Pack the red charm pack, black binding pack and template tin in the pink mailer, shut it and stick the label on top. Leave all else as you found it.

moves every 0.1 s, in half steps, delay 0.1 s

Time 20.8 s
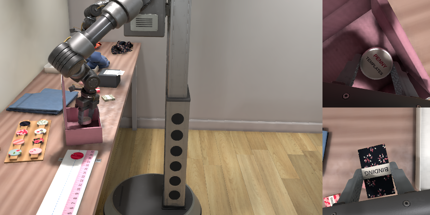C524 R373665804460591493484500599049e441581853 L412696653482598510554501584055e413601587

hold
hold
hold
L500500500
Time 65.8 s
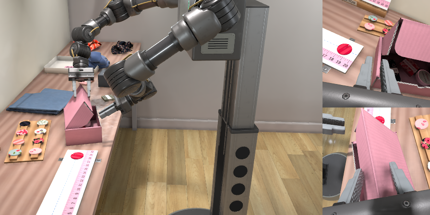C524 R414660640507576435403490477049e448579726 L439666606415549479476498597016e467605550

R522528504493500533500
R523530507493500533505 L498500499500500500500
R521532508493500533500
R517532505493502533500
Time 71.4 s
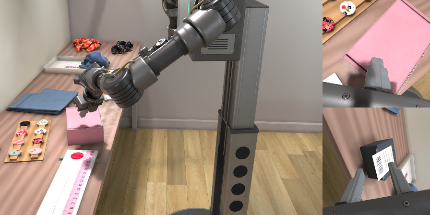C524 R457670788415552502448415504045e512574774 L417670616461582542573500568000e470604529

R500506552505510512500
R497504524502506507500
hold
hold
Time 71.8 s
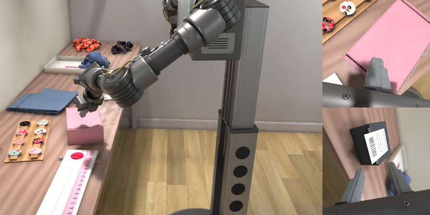C524 R457670796412547507453412504045e513580773 L417670616461582542573500568000e470604529

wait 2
R500500500
R498500499
R479512494500502500500
R454528485
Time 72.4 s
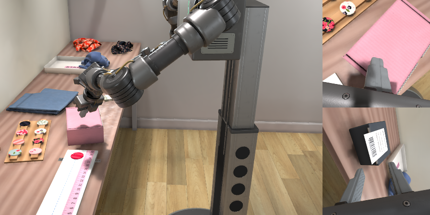C524 R456670796412547507453412504045e513581772 L417670616461582542573500568000e470604529

R439538480
R438536484502502501500
R443524490
R451512496
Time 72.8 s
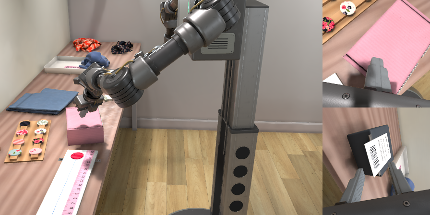C524 R445677792412546508454411504045e508587769 L417670616461582542573500568000e470604529

R468502501
R487500501
hold
R502498501500500500460
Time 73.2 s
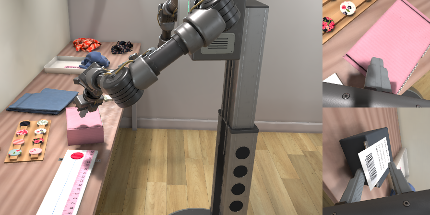C524 R439678792412546509454411504045e507588768 L417670616461582542573500568000e470604529

R502500501500500500460
R501500498500500500460
R501500498500500500461
hold
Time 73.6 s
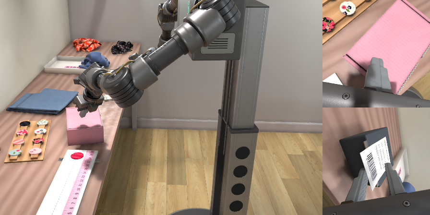C524 R439678792412546509454411504018e507588768 L417670616461582542573500568000e470604529

hold
hold
hold
R498482499
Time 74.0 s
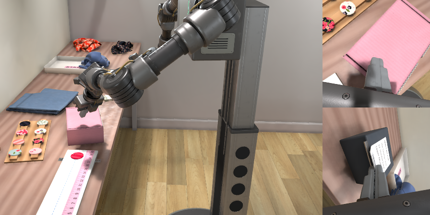C524 R439678792412546509454411504000e507588768 L417670616461582542573500568000e470604529

R498464499
R498454499
R500454500
R498452499
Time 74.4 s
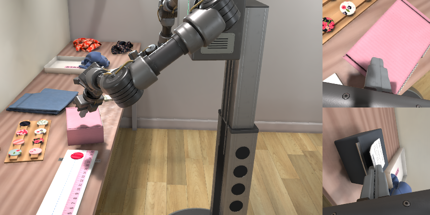C524 R439673792412547509454412504000e507582771 L417670616461582542573500568000e470604529

R498452499
R498454499
R498458499
R498472499
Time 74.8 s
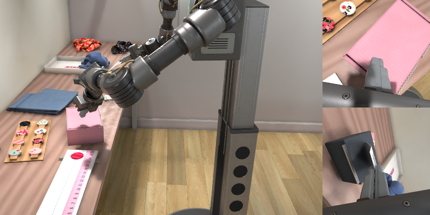C524 R439662792412547509454411504000e510570775 L417670616461582542573500568000e470604529

hold
R500498500
hold
hold
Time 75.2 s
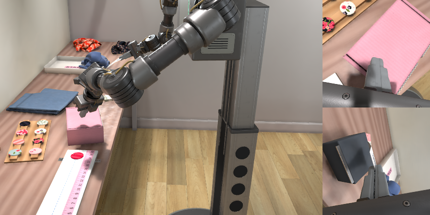C524 R438660792412547509454411504000e510568775 L417670616461582542573500568000e470604529

R495488474497492495500
R489476443495484490500
R480468403491472487500
R471470375490464485500
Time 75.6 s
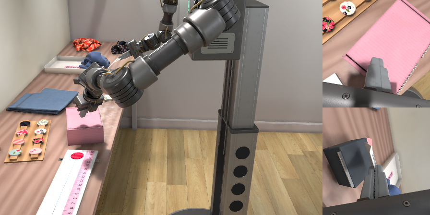C524 R437657785414550501450414503000e512561777 L417670616461582542573501568000e470604529

R467474360488456484500
R464478357489452487500
R464484357489450488500
R464488358490448491500
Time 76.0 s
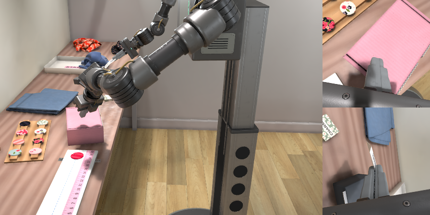C524 R430652757423557473442419493000e512557777 L417670616461582542573500568000e470604529

R464492358491448495500
R464494358490448497500
R464498358492446500500e437540480
R465500361493446502500e424536474
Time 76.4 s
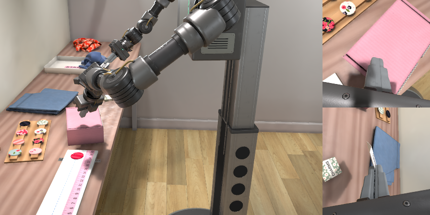C524 R423651729440557444445420477000e504563775 L417670616461582542573500568000e470604529

R465502361492444506500e414542465
R467504361491444508500e409548455
R469508362493446510500e405546446
R471510363495446511500
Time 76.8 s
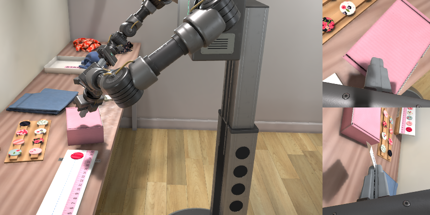C524 R416652701463551422461416463000e486572766 L417669616461582542573501568000e470604529

R473514363494446513500
R476516366492446512500
R480520367494446515500
R483520370494446515500
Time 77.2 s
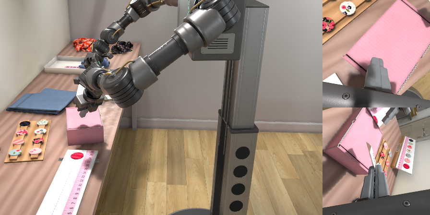C524 R411655674491545411484411457000e464580748 L417670616461582542573500568000e470604529

R492522381496450513500
R498522398497456512500
R504518428498470508500
R504512456498482506500
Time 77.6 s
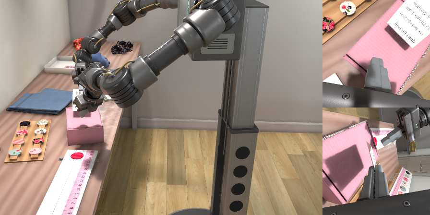C524 R409659653515542411505409458000e452584730 L417670616461582542573500568000e470604529

R504506480501492502500
hold
R501500502500500500500
hold
